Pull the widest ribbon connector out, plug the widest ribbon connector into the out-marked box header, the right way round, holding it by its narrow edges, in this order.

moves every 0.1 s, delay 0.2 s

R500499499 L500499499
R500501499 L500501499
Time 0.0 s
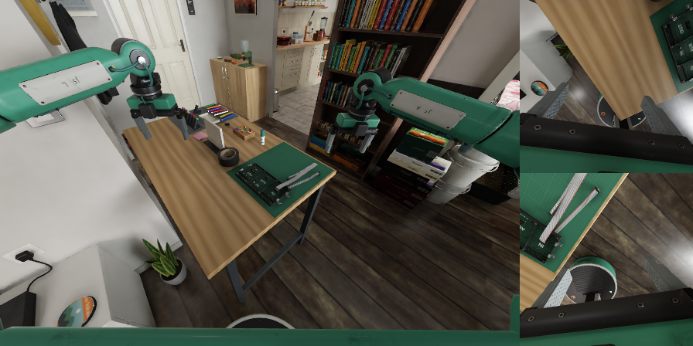C543 R574590373500600500600500498110e633546301 L427574369501600499600499499110e366533299

R500507499e498508502 L500507499e502508502
R500514499e498516502 L500514499e502516502
R500521499e498523502 L500521499e502522502
R500525499e499525502 L500525499e501525502
R500525498e499524501 L500525499e501525502
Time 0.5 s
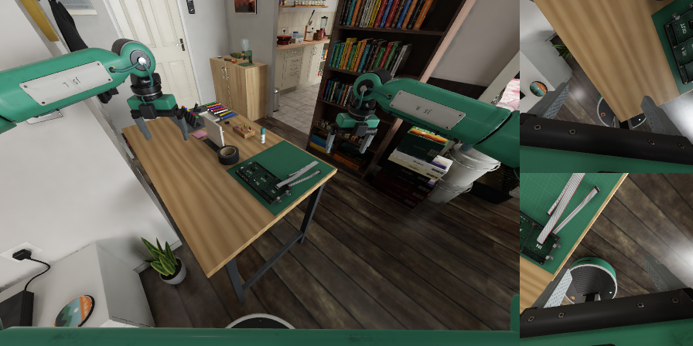C543 R574590374500600500600500498110e633545302 L427574369501600499600499499110e366532299

R500522499e499523502 L500523499e501523502
R500518499e498520502 L500519498e502520502
R500519499e498521502 L500519498e502521502
R500521499e498523502 L500520499e502523502
R500522499e498523502 L500521499e502523502
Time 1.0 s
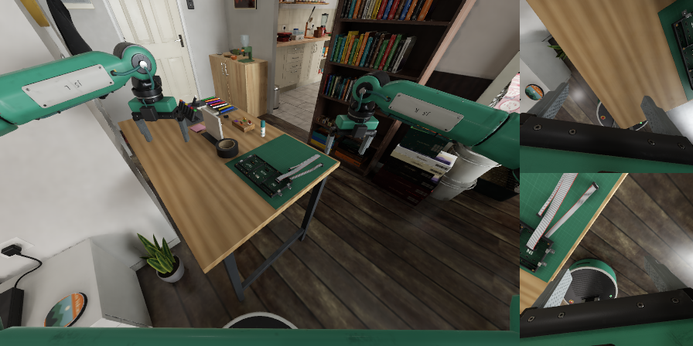C543 R574591373500600500600500498110e633546302 L426575369501600499600499499110e366533299

R500522499e499524502 L500522499e502523502
R500519499e498522502 L500520499e502522502
R500514498e498520502 L500515499e503520502
R500507499 L500507499e503513503
R500501499 Le502504502
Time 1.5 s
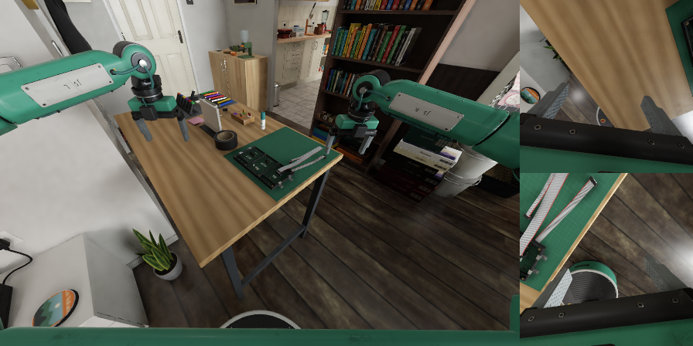C543 R574591374500600500600500498110e633545302 L426575369501600499600499499110e366532299

hold
hold
hold
R486501501501505500489
R471502502502512499468
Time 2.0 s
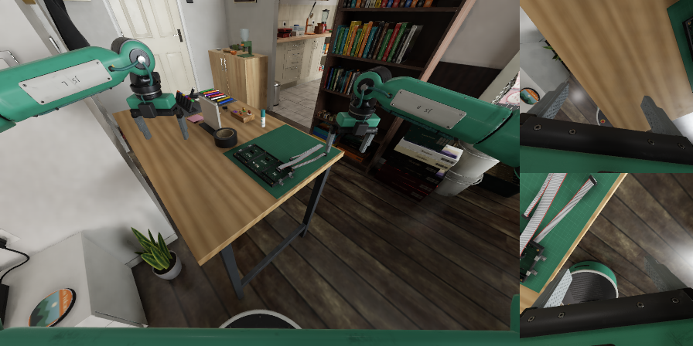C543 R574590374500600500600500498110e633546302 L426573369501600499600499499110e366533299

R454503504502518498500
R444504505503522499469
R440504505503523499500
R440504505503524499484
R440506505504524499500e454494527
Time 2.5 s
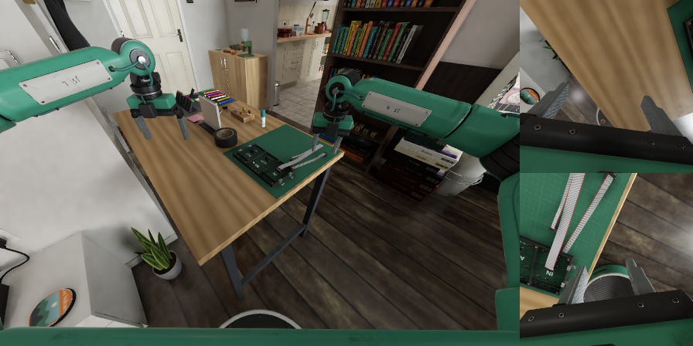C543 R554591376503600504595499470058e623545310 L427573369501600499600499499110e366533299

R442509505504524499500e452497525
R450515504504522499500
R461521503503518499500
R477522502502514499500
R490520500502510500500
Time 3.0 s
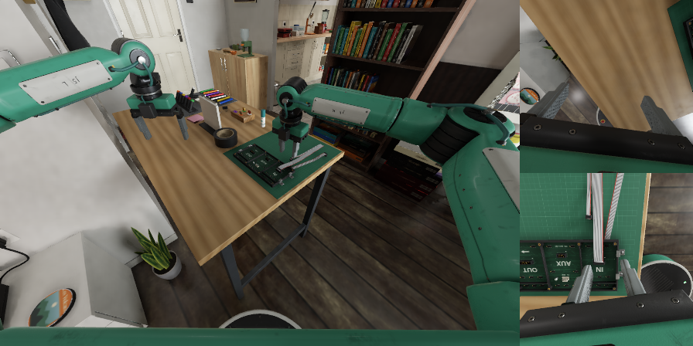C543 R524597379508599507575499434042e600544323 L427574369501600499600499499110e367533299

R498511499
R501503499
R501499499500500500500
L501499499
R501501499
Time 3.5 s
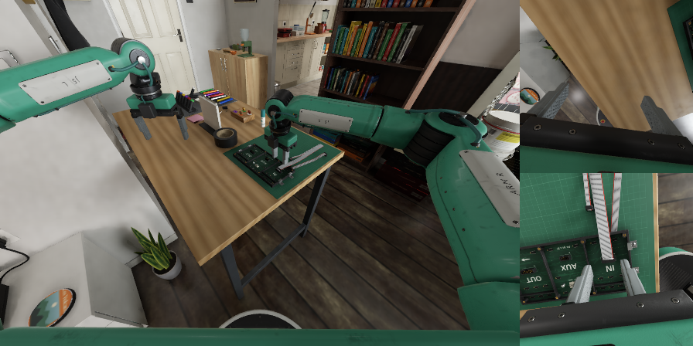C543 R520604379509599508566500425042e594548326 L426573369501600499600499499110e366533299

R501510497499501502500
R500519495497502503500
R500522496
R500519499
R500514499500500501500
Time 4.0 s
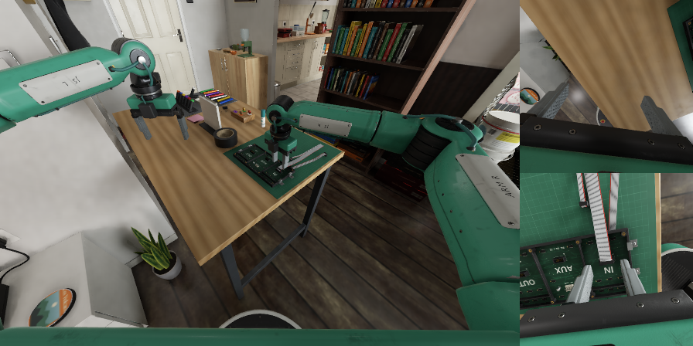C543 R519610378507600505565500424042e595550326 L427573369501600499600499499110e366533299

R500509499
R501505499
R501503499
hold
hold
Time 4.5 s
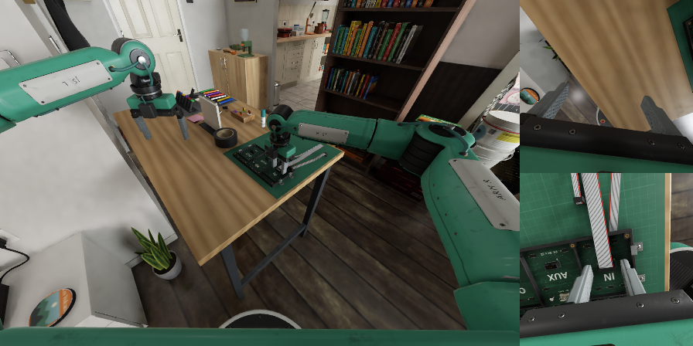C543 R519616378506600505565500424042e595554326 L427574369501600499600499499110e366533299

R500499498500500500460
R500499498500500500460
R501499499500500500466
hold
hold
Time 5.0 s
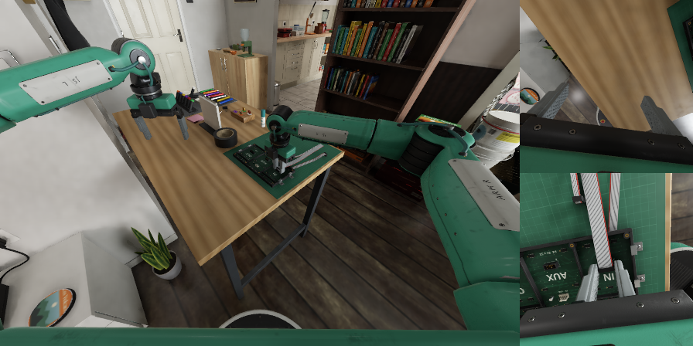C543 R519616378506600505565500424025e595555326 L427574369501600499600499499110e366533299

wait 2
R500497500499500499500
R499495501497500497500
R499494501496500495500
R499494501496500495500
R501494500501500501500
R502495498508500507500
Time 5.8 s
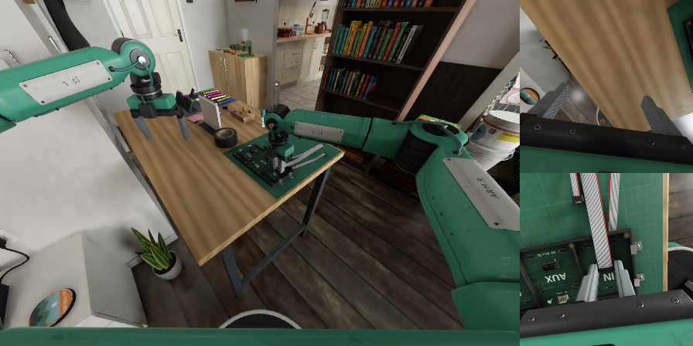C543 R519616378510599500565493424025e591554327 L427574369501600499600499499110e366533299

R503495497512500510500
R503494497510500508500
R501494499502500501500
R499495501493500494500
R498495502489500491500
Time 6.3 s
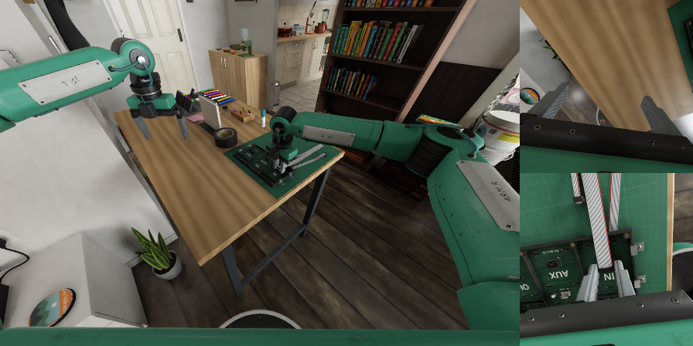C543 R519616378501599511565508424025e599555324 L427574369501600499600499499110e366533298

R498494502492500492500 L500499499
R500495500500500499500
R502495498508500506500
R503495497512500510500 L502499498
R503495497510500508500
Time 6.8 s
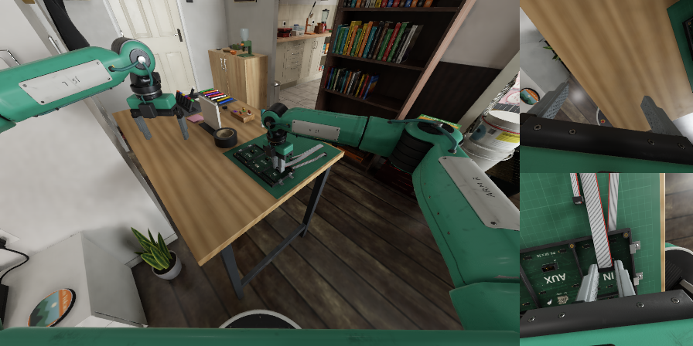C543 R519616378511599499564492424025e591554327 L427574369501600499600499499110e367533299

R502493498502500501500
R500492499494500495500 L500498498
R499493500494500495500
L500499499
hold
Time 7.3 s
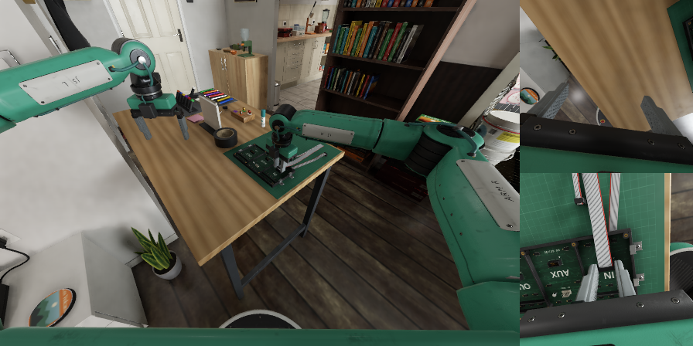C543 R519614378504600507565503424025e596554325 L427574369501600499600499499110e366533299

R501500499
L501499500
R498504503
hold
R501500499 L501498498
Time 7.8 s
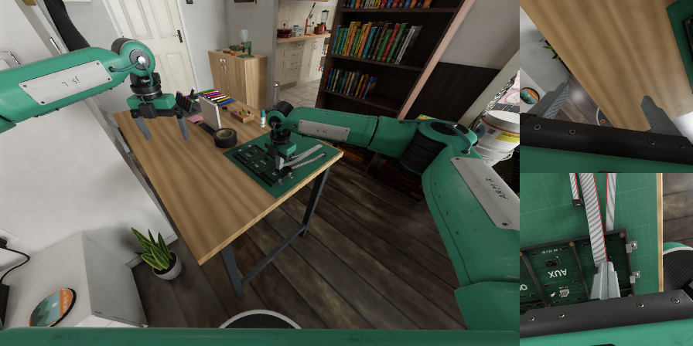C543 R519613378506600505565500424000e594553327 L426573370501600500600499499110e366533300

hold
hold
hold
hold
R501500500500500500537
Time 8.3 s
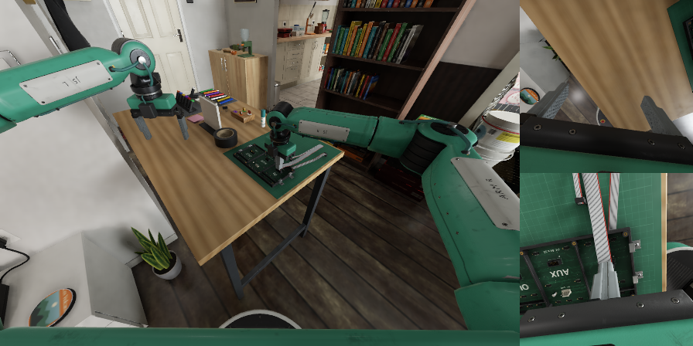C543 R519613378506600505565500424000e595553326 L427574369501600499600499499110e366533299

hold
hold
hold
hold
hold
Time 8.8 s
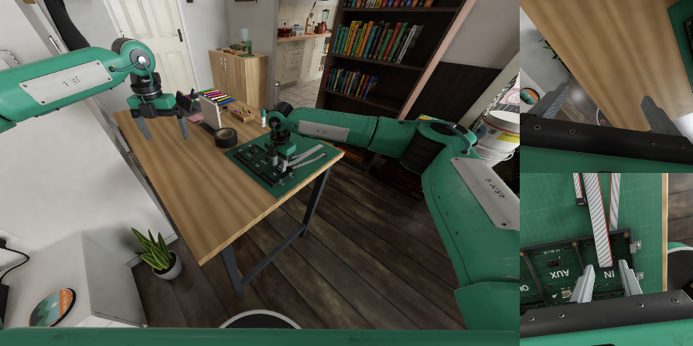C543 R519614378506600505565500424037e595553326 L427574369501600499600499499110e366533299

hold
hold
R501498498
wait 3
R501502499
R501506499
R501506498
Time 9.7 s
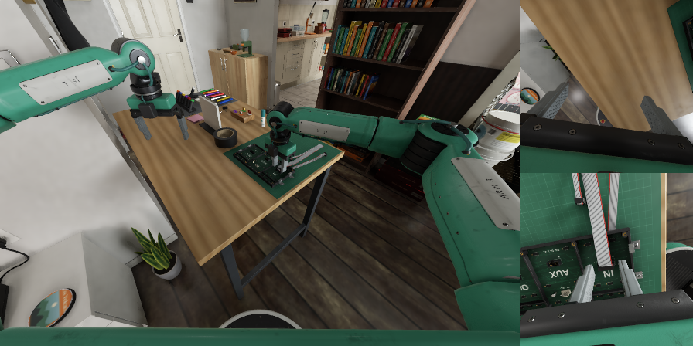C543 R519613378506600505565500424037e595553326 L427573369501600499600499499110e366533299

R500503499
R500501499
hold
R501499499500500500463
hold
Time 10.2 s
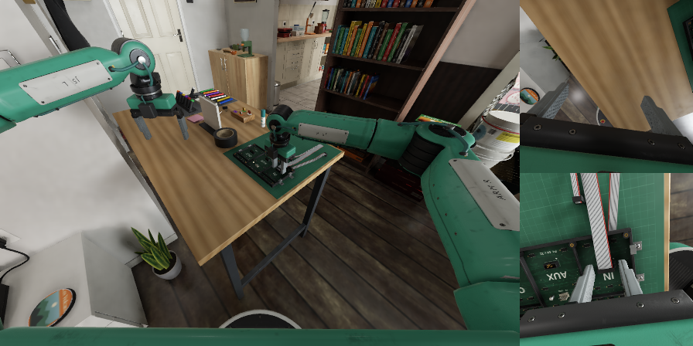C543 R519616378506600505565500424037e595554326 L427574369501600499600499499110e366533299

hold
hold
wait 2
R500497499499500499500
R500495500497500498500
R499495500495500496500
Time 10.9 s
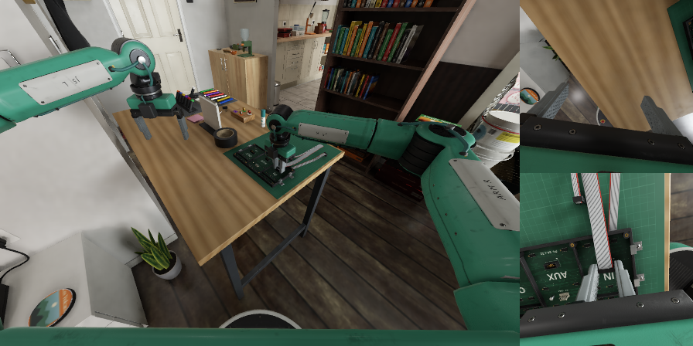C543 R519616378506600505565500424025e595554326 L427574369501600499600499499110e366533299

R499494500495500495500
R501497498501500500500
R504499496507500506500
R505499496511500509500
R503499497510500509500e524501491
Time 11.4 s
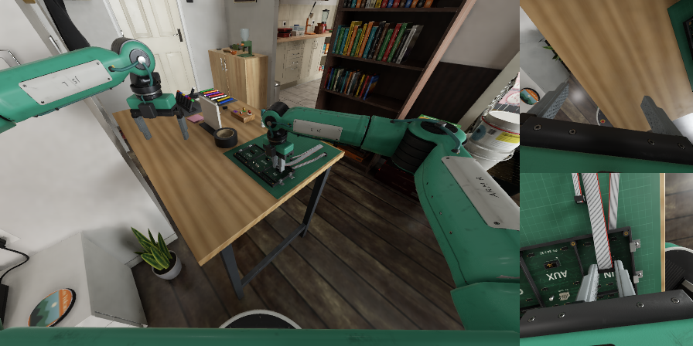C543 R519615378509600501565495424025e591553327 L427574369501600499600499499110e367533299

R500499499502500502500
R498498501494500495500
R498498502494500495500
R500499500
hold
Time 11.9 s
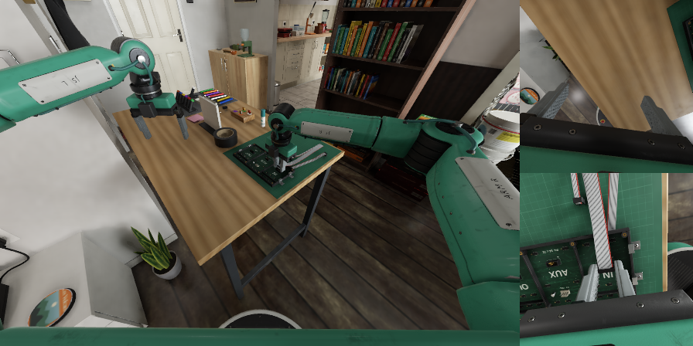C543 R519614378505600506565501424025e596552326 L427573369501600499600499499110e366533299

R501498498500500500500
R500499499
hold
hold
R503488498
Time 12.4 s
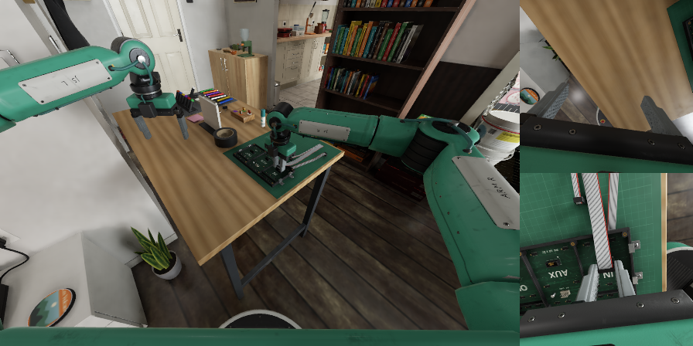C543 R519614378506600505565500424025e595552326 L427573369501600499600499499110e366533299

R506475497500500499500
R512463502502500498500
R516458509503500496500
R515457519504500495500
R509460526505500495500
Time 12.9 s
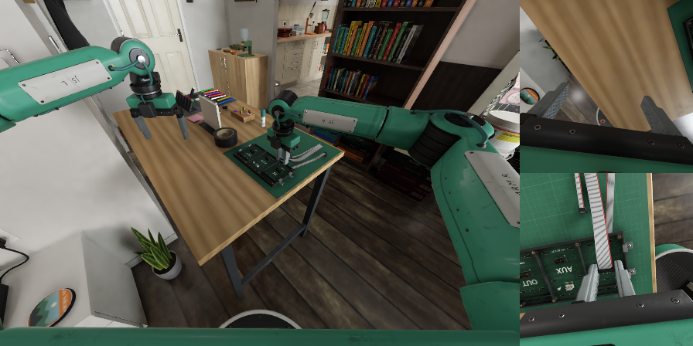C543 R522602379508599507565500424025e596548325 L427573369501600499600499499110e366533299

R495471533504500496500
R482482538502500497500
R471493538
R466500536501500500500
R463509531500500502500
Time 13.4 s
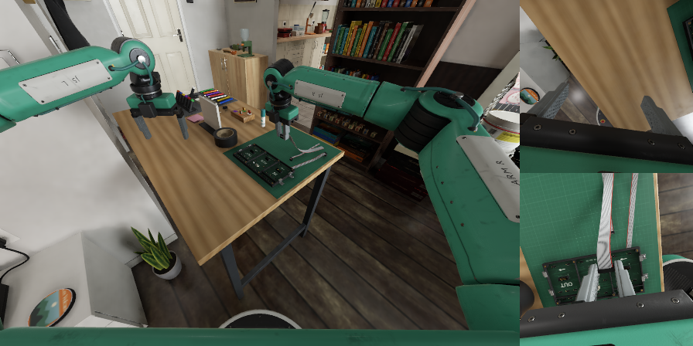C543 R521587396515598511565499424025e585539327 L427573369501600499600499499110e366533299

R461515525499500503500
R460523516498500504500
R461530508498500505500
R468532504498499505500
R477531501498499504500
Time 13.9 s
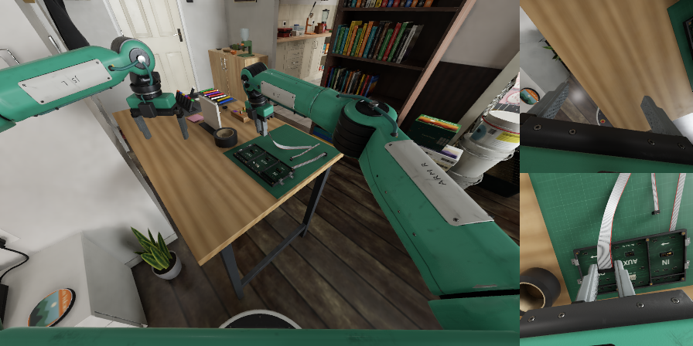C543 R501595409511599507564499423025e554544330 L427573369501600499600499499110e367533299

R488526499499500503500
R496519498
R501510498
R501503498500500500500
hold
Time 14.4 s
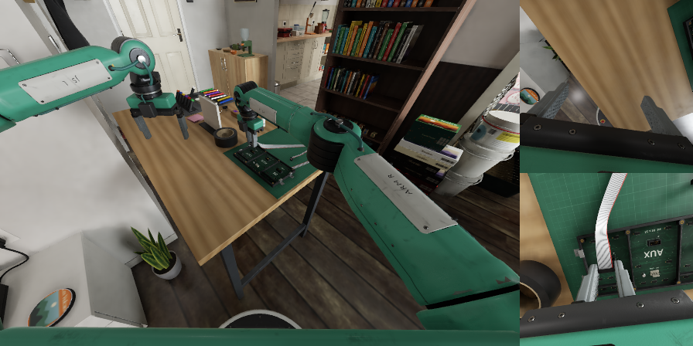C543 R492609410506600505565500424025e540553329 L427573369501600499600499499110e367533299

hold
hold
hold
R502499497
R503499496
hold
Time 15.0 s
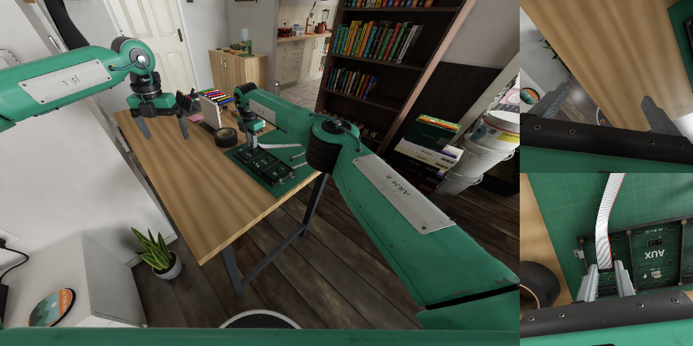C543 R492609410506600505565500424025e540554329 L427573369501600499600499499110e367533299

hold
hold
hold
R501505498498500502500
R502511497497500504500
R502512497
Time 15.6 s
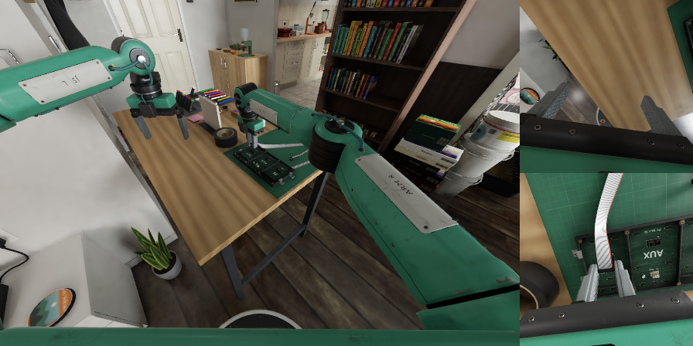C543 R492609410506600505565500424025e541553329 L427573369501600499600499499110e367533299

R502509498
R501505498500500500500
R501503498
hold
hold
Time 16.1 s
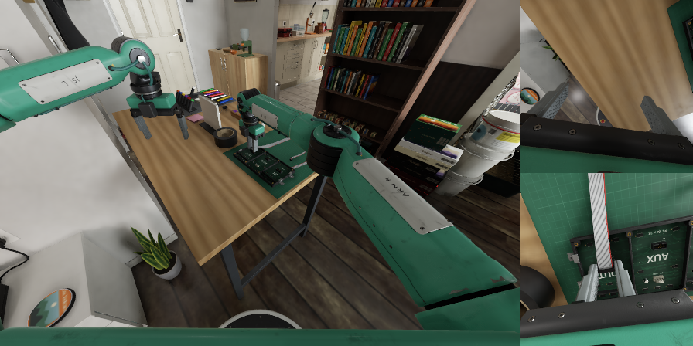C543 R492614410503600502565500424025e541557329 L427573369501600499600499499110e367533299

hold
R502500498
R502501498
R502502498
R502503498
R502503498
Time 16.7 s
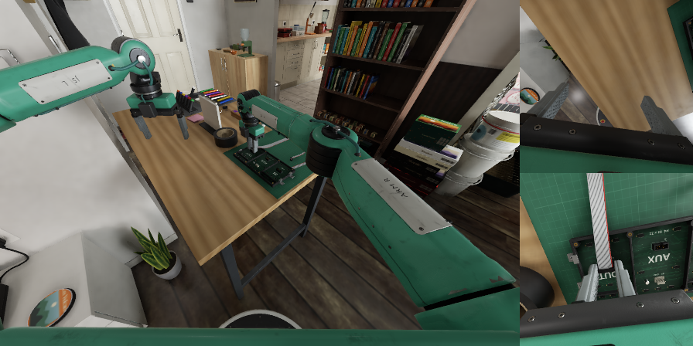C543 R492615410503600502565500424025e540557329 L427573369501600499600499499110e367533299

R502504498
R502506498
hold
R502507498
R501507498
R501508498
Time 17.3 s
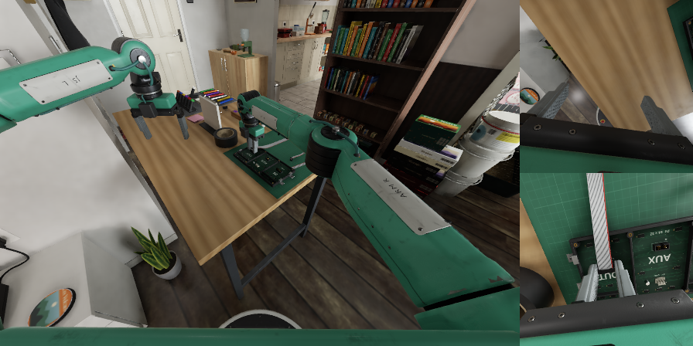C543 R492615410503600502565500424025e540557330 L427573369501600499600499499110e367533299

R501507497
R502507497
hold
R502509497
hold
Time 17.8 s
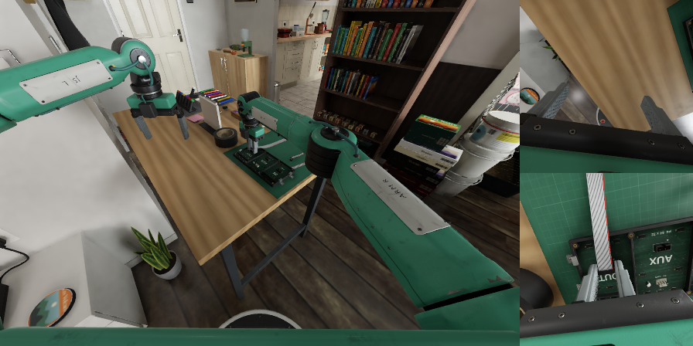C543 R492616410503600502565500424025e540558330 L427573369501600499600499499110e367533299

R502510497
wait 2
R501505497499500500510
R501500497499500500506
R501497498
R501491498
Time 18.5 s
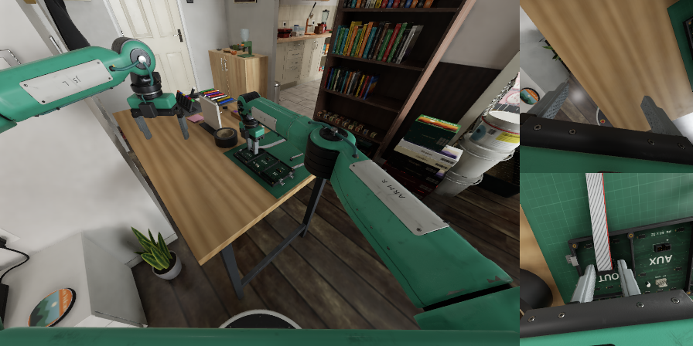C543 R492617410503600501565499424032e540558329 L427573369501600499600499499110e367533299

R501488496
R501486497
R502490498499500501500
R501496497498500502500
R501499497499500502500
